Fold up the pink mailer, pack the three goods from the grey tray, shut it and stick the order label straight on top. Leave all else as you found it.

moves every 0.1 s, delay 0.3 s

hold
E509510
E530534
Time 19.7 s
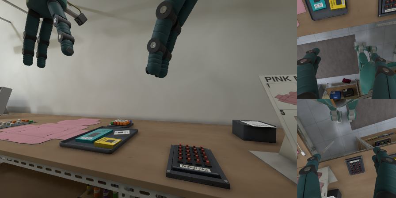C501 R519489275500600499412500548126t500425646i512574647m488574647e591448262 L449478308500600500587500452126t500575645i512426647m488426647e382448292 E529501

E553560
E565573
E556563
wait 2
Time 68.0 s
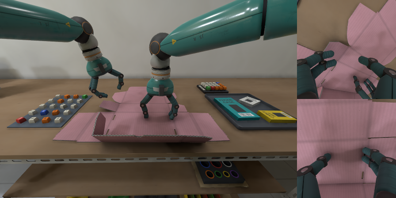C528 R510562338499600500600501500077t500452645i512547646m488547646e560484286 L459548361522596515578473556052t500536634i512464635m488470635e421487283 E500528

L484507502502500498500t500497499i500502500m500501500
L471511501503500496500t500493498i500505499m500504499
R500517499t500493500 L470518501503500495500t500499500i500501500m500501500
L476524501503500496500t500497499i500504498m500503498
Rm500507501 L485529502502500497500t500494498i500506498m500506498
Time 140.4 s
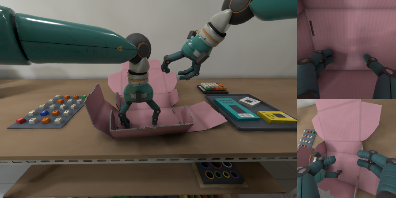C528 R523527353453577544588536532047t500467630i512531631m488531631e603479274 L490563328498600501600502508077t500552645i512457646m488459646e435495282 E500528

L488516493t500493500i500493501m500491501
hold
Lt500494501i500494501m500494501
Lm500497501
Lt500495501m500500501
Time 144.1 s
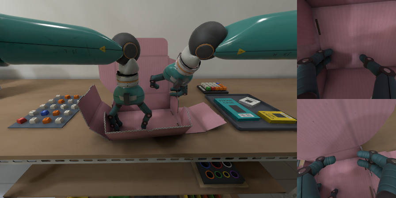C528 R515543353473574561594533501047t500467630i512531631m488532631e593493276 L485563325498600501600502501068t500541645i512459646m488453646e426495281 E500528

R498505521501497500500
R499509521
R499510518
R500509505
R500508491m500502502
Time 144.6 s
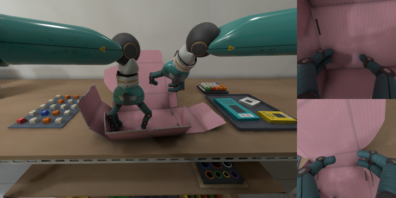C528 R514542361471573562595532508047t500467630i512531631m488532630e590492278 L485563325498600501600502501068t500541645i512459646m488453646e426495281 E500528

R501508483
R501509482
R501510484
R500511485 L498516498499500500500
R501512487
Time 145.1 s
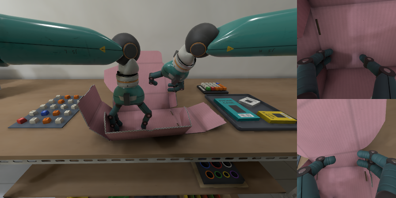C528 R514542359471573562595531508046t500467630i512531631m488531630e590492279 L485563325498600501600502501068t500541645i512459646m488453646e426495281 E500528

R501512490
R500511495m500504502
R500509500499500502500
R501508502m500505502
hold
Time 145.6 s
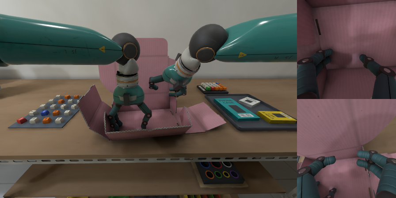C528 R514544352471573562595531508046t500467630i512531631m488530630e594494276 L484563325498600501600502501068t500541645i512459646m488453646e426495281 E500528

hold
hold
hold
R501504512
R502500522m500505503
R501501527 L498517498
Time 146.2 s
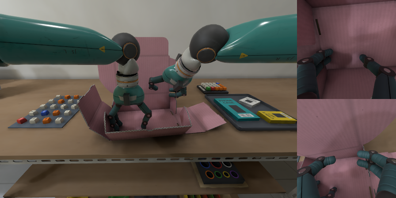C528 R514544351471573562595532508046t500467630i512531631m488531630e594494276 L485563325498600501600502501068t500541645i512459646m488453646e426495281 E500528

R500505527
R499510526
R499514523m500502501
R499515510
R500513494
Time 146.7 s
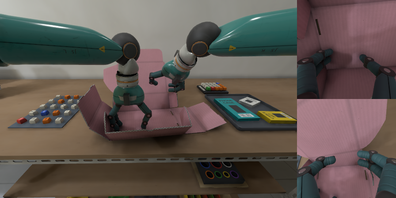C528 R514542361470573562594532508047t500467630i512531631m488533632e590492278 L485563325498600501600501501068t500541645i512459646m488453646e426495281 E500528

R501512483m500501500
R501513479
R501515479m500502501e513507493
R501517481
R501518483m500504503
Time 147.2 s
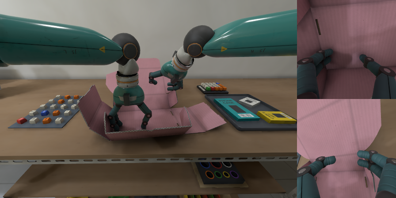C528 R514542364471572562595531509047t500467630i512531631m488532631e588492279 L485563325498600501600502501068t500541645i512459646m488453646e426495281 E500528

R501519487m500505504
R501517494m500507505
R501515500
Rm500509506
Rm500510506
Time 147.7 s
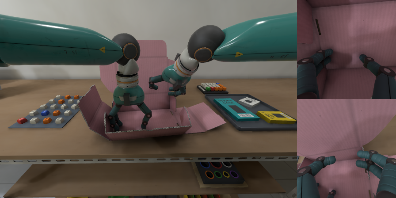C528 R514544353472573562595530508045t500467630i512531631m488528628e593493277 L485563325498600502600502501068t500541645i512459646m488453646e426496281 E500528

Rm500511506
Rm500511506
Rm500512506
hold
Rm500511505
Rm500511505
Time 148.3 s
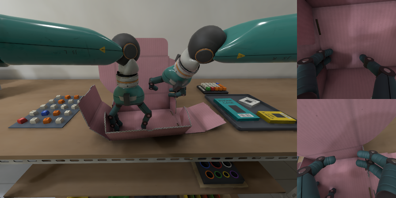C528 R514544352472573562595530507045t500467630i512531631m488529630e593493277 L485563325498600502600502501068t500541645i512459646m488453646e426495281 E500528

hold
hold
Rm500508504
R501515504
R501509508m500506504
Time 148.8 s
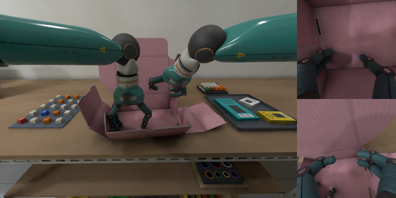C528 R514544352472573562595530507047t500467630i512531631m488533631e593493277 L485563325498600502600502501068t500541645i512459646m488453646e426495281 E500528

R501502514m500505504
R500499522m500503503
R498500528m500499501
R498502530m500497500
R498505529m500495499
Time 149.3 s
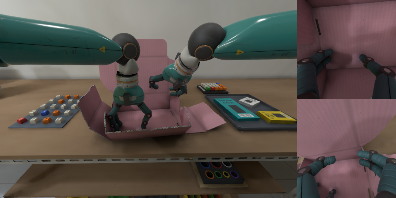C528 R515543354472574562595530507050t500467630i512531631m488538634e593492277 L485563325498600501600501501068t500541645i512459646m488453646e426495281 E500528

R499508521m500495498
R499510510m500495497
R500510498
R500508488m500498498 L498518498
R501509480
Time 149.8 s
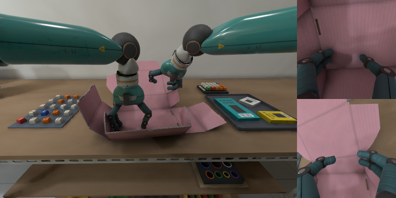C528 R514542367470573562594533508048t500467630i512531631m488535634e585491280 L485563325498600501600501501068t500541645i512459646m488453646e426495281 E500528

R501510477m500499499
R500513478 L498519498
R500515480
R500516482m500501501
R500517485m500502502
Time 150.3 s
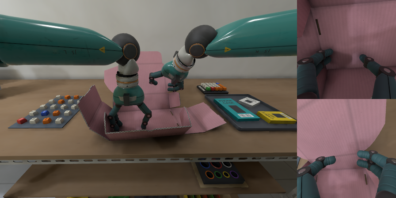C528 R514542361471572563595531508046t500467630i512531631m488530630e589492279 L484563325498600502600502501068t500541645i512459646m488453646e426495281 E500528

R500515491m500502503 L498518498
hold
Rm500500501 L498517498
L498516498
Rm500500499
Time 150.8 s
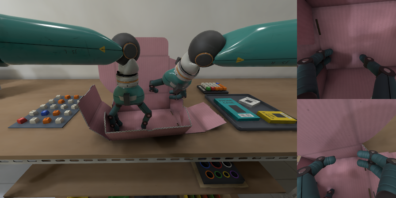C528 R515547352471574561595531507047t500467630i512531630m488531630e593495276 L485563325499600501600501501068t500541645i512459646m488453646e426495281 E500528

hold
L498517498
hold
L498518498
hold
R500503501t500501500i500498500m500498500
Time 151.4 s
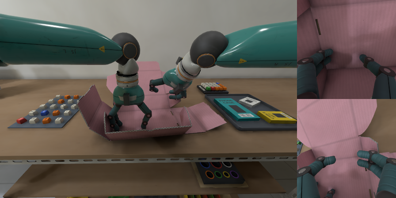C528 R515546352470573562594533508047t500467630i512531631m488532631e594495275 L485563325499600501600501501068t500541645i512459646m488453646e426495281 E500528

R504490500499499500500i500499500m500499500
R509474500498497500500t500503499i500497499m500497499
R520479502497492501500t500503500i500498500m500497500
R531500504495487502500t500503499i500496500m500496500
R538512506494484502500t500501500i500499500m500499500
R537514508494484502500t500502500i500499500m500499500
R523517510495488502500t500501500i500499500m500499500
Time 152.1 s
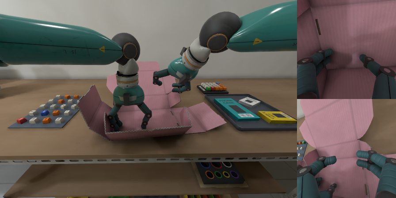C528 R519539352466574559593533512042t500470629i512529630m488529630e599489274 L485563325499600501600501501068t500542645i512459646m488453646e426495281 E500528

R506521511496494500500t500501500
R494523512t500504498i500496499m500496499
R490522512498501498500t500504500i500496500m500495500
R489519510498502497500t500504501i500496501 L498517498
R491514508498502496500i500496501m500496501
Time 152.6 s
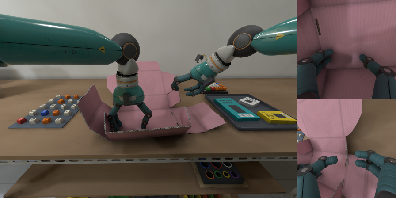C528 R532546355452576543588538530038t500472629i512527630m488527630e604488272 L484563325499600501600501501068t500541645i512459646m488453646e426495281 E500528

R494509505498502495500t500502500i500495500m500496500
R495504502498503494500t500503500i500495500m500495500
R496502501498504494500t500503500i500495500m500495500
R496502501498504493500t500504500i500495500m500495500
R497501501498503493500t500504500i500495500m500495500
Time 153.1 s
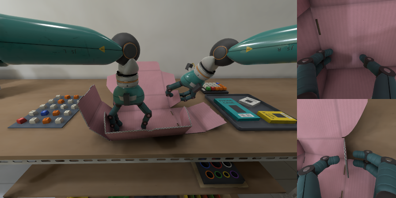C528 R528554359458581542590534526027t500476630i512521631m488521630e595491276 L485563325499600501600501501068t500541645i512459646m488453646e426495281 E500528

R497501501498503493500t500504500i500495500m500495500
R497501500498503494500t500504500i500495500m500495500
R497501500498503494500t500504500i500495500m500495500
R497501501499503493500t500504500i500495500m500495500
R496502501498503493500t500504500i500495500m500495500
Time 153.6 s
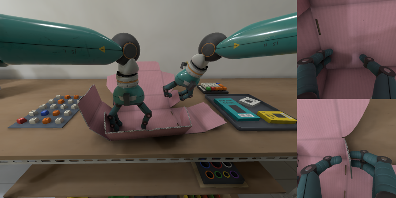C528 R526554359471586541595523519015t500482630i512514631m488514630e590488279 L485563325498600501600501501068t500541645i512459646m488453646e426495281 E500528

R496502501498503493500t500505500i500495500m500495500
R496501501498504494500t500505500i500496500m500496500
R498501501499503496500t500505500m500497500
Rt500502497i500498498m500498498
Rt500505495i500495496m500495496
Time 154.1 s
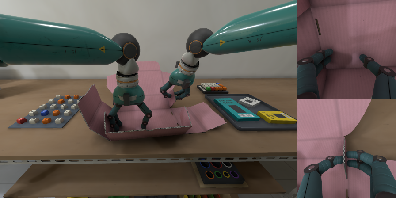C528 R525554359484590540598512513002t500488630i512507631m488507631e584485282 L485563325499600501600501501068t500541645i512459646m488453646e426495281 E500528

Rt500508493i500493495m500493495
R499501501
Rt500508495i500493496m500493496
R499500497500499500500
R499500491501499500500
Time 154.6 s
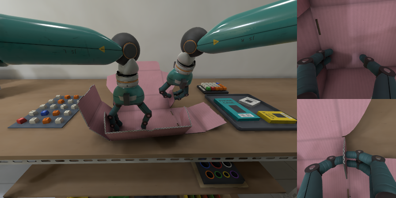C528 R524554358488591540599508511000t500489629i512505630m488506630e582484283 L485563325499600501600501501068t500541645i512459646m488453646e426495281 E500528

R500501486502500499500
R500503485502500499500
R499505485502500499500e511498497
R500508484503500500500e511500496
R500511485504500501500
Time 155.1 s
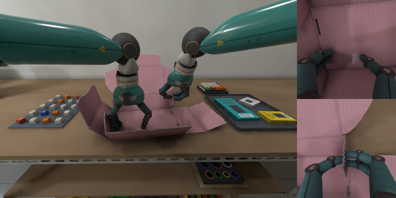C528 R525554355489590542599507511000t500490630i512505630m488505630e585484282 L484563325499600501600501501068t500541645i512459646m488453646e426495281 E500528

R500513486504500501500
R499512488
R499508493500499500500
hold
R498504499
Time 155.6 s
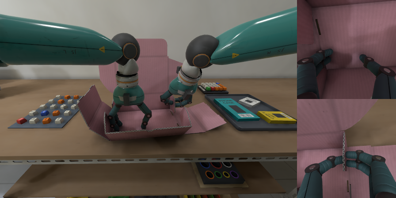C528 R525557348489587549599506511000t500489630i512505629m488505630e591485280 L484563325499600501600501501068t500541645i512459646m488453646e426495281 E500528

hold
L498516498
Rt500509494i500493498
hold
hold
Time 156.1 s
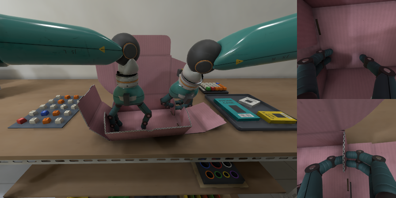C528 R525558346489586550599506511000t500489630i512506629m488505630e591486279 L484563325499600501600501501068t500541645i512459646m488453646e426495281 E500528

R499505499t500513490i500489495m500490493
R499508498t500517487i500486492m500487491
R499510498
R498511497t500517487i500485493m500486491
R498511497
R498511497m500486490
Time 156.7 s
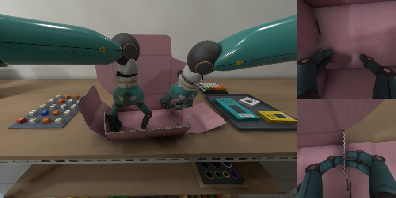C528 R525559346489586550599506511000t500490629i512505629m488505630e592486279 L484563325499600501600501501068t500541645i512459646m488453646e426495281 E500528

R498511498
R498511499
R498512499
R498513499
Ri500485492m500486491
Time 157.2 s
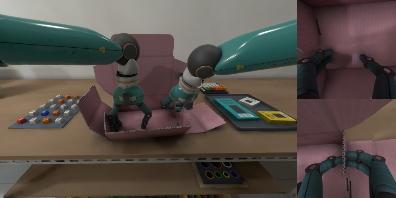C528 R525560345490586550599506511000t500490629i512506629m488505630e592487279 L484563325499600501600501501068t500541645i512459646m488453646e426495281 E500528

R498513499
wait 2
R498504501500499500500 L504483504
R498504502 L509470504
R498506502 L509455505t500503500i500497500
R500508500 L502454499t500496496i500504496m500504499
R501509499 L496450499m500510490
R500511499 L489455499500499498500t500494494i500506493m500508492
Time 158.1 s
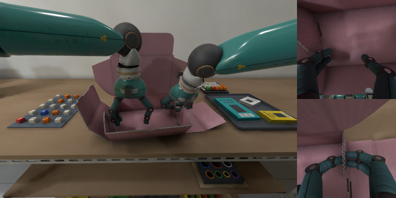C528 R525559345489585551599506511000t500490629i512505629m488505630e592487278 L486556325498600500600502501075t500546646i512455647m488453647e427491282 E500528

R500513499 L475466498500498492500t500495493i500505493m500505493
R501514499 L460478497499498486500t500495498i500502499m500500501
R501515498 L451486496499497483500t500489498i500507500m500507500
R501516498 L449489496500496483500t500499498i500501498m500500498
L454494495500494485500t500497501i500505498m500504498
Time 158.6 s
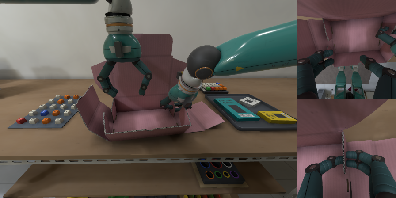C528 R525560346489585552599506512000t500490629i512505630m488505630e591488278 L482531325504600502600496503061t500540639i512462640m488463639e418480282 E500528

L460499494500492488500t500493499i500508496m500508497
L468504494500488490500t500503500i500497500m500498500
R501516498 L474506494500485492500t500505498i500495500m500496500
L477508494500484493500
L477509493501483494500
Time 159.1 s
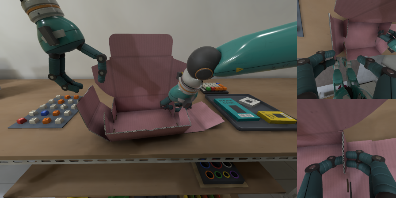C528 R525560346489585552599506512000t500490628i512505629m488505629e592488278 L458525321531595505594468511048t500533638i512468638m488467637e389482266 E500528

R501515498 L477510493501483494500
L477510493501484493500t500501500
L479511493500484493500
L481512492500483493500
L486514493501483493500
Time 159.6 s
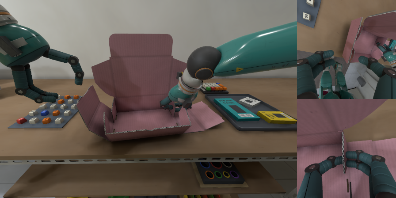C528 R525560346489585552599506512000t500490628i512505629m488505629e592488278 L445528317540590518582456537057t500537636i512463638m488464637e374483249 E500528

L490516493502484494500
L494518494504484494500
L498519494505484493500
L502521494505484493500
L505522494505484494500
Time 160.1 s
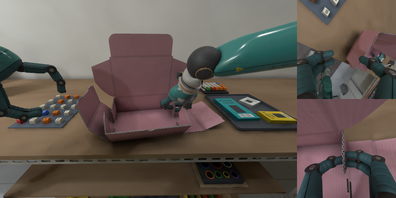C528 R525560346489585552599506512000t500490628i512505629m488505629e592488278 L437534313544584532563446557057t500538636i512463638m488464637e366482234 E500528

L506522494505484494500
L506520495505485494500
L503513498503491496500
L500505500501496499500
L500501502
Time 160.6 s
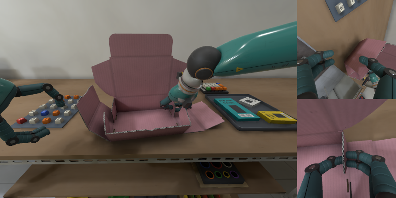C528 R525560346489585552599506512000t500490628i512505629m488505629e592488278 L438545309540574554534433566058t500538636i512463638m488464637e364489224 E500528

L500501501500500500500
hold
hold
hold
L518502500497496499500
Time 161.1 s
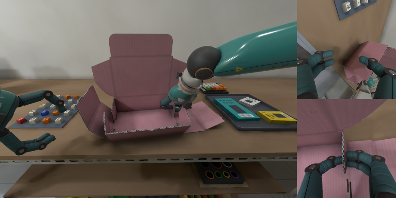C528 R525560346489585552599506512000t500490628i512505629m488505629e592488278 L439548308538571559526430566058t500538636i512463638m488464637e365495221 E500528

L535502498495492499500
L542501497494489498500
L541501497494489498500
L538501499496491499500
L535501501498493500500
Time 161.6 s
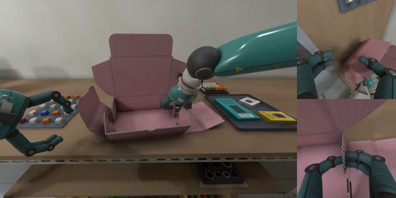C528 R525560346489585552599506512000t500490628i512505629m488505629e592488278 L446549307536572559522432570058t500538636i512463638m488464637e369503225 E500528

L534502502499494500500e531522523
L531502505500495500500
L521502512500497500500
L510502518499499500500
L504502520498503501500
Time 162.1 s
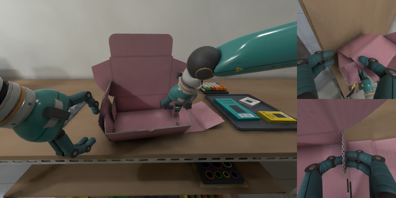C528 R525560346489585552599506512000t500490628i512505629m488505629e592488278 L466549307528575560508436576058t500538636i512463638m488464637e385520237 E500528

L503502518498507502500t500501501
L504503514497511504500
L505505509496516505500
L505505507495518506500
L505506506494517507500t500501502
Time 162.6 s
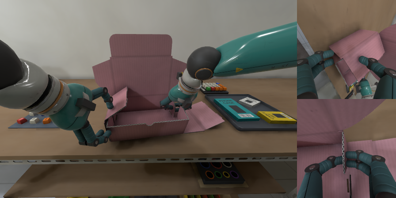C528 R525560346489585552599506512000t500490628i512505629m488505629e592488278 L472549314527576559510436576058t500537635i512463638m488463637e392521245 E500528

L506506505491512509500
L506505505488507511500t500500501
L506505505486504513500i500502499
L505505505486503513500t500498500i500502500
L505506504485503513500t500498499i500503499m500502499
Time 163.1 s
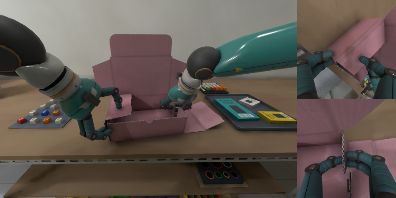C528 R525560346489585552599506511000t500490628i512505629m488505629e592488278 L474550316531585544537447576060t500539637i512462638m488462637e393513254 E500528

L504507504485503512500t500497497i500502500m500501500
L504509503485504511500t500494499i500506499m500505499
L503510501484505510500t500488498i500511498m500510498
L502510500486505508500t500481495i500517496m500516496
L501510500488503507500t500478492i500521495m500519495
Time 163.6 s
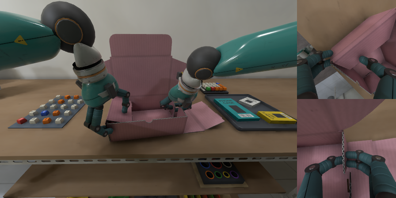C528 R525560346489585552599506511000t500490628i512505629m488505629e592488278 L476552317511597519550477583059t500538636i512461638m488462637e406506269 E500528

L501510501490502506500
L502510502491502506500t500492496i500517494m500513495
L503511502491501505500t500487491i500526487m500522488
L503512502491501505500t500490494i500526487m500520489
L504510503494501503500t500490494i500524489
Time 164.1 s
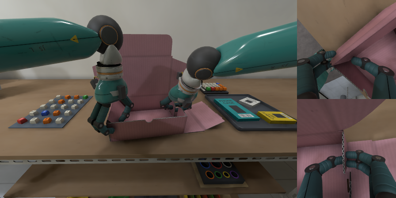C528 R525560346489585552599506511000t500490628i512505629m488505629e592488279 L475556316496600496557506582028t500517629i512470635m488474634e418503276 E500528

L504508503497500501500t500493497e508496504
L504509502498500500500i500520492e503495503
Le502497502
L503509502499499499500
L503509501499499499500
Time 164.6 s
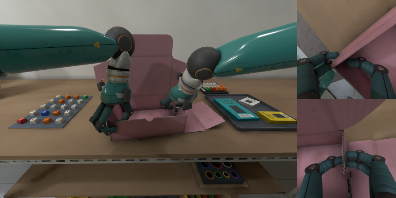C528 R525560347489585552599506511000t500490628i512505629m488505629e592488279 L475558315486598483558522579012t500509623i512476630m488483629e425501279 E500528

L503510500
L503510500499499499500
L503510499
L502510499499499499500
L502510498
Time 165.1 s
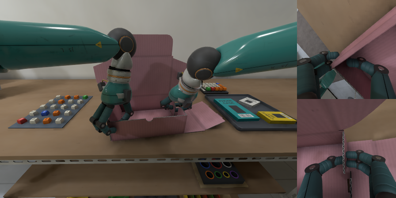C528 R525560347489585552599506511000t500490628i512505629m488505629e592488279 L474559315485597482558524578011t500509623i512477630m488484628e425499279 E500528

R500514497 L502510498500498498500
L502509497501498497500
L502509497502498497500
L501508497502497497500
L501508497502497497500
